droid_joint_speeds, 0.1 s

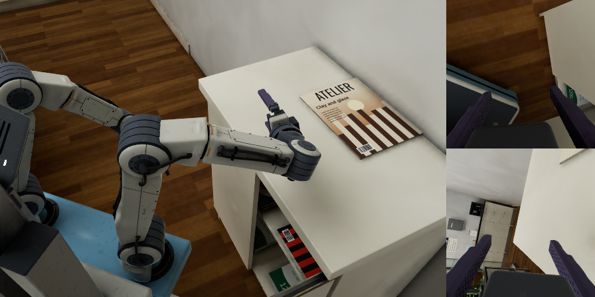R joints 65 5 105 73 90 -33, 628 -384 941, 83 49 -28, -14 -31 -94, 80. L joints -35 15 128 16 29 57, 555 -46 613, 5 -20 -98, 59 -79 19, 80. Torso joints 355. Camera -51 -530 1540, 63 25 -73, 35 -94 -2

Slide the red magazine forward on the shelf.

[0.09, 0.00, 0.56, 0.32, 0.38, -0.17, 0.00, -0.61, 0.23, -0.11, -0.19, -0.76, 0.46, 0.00, 0.000]
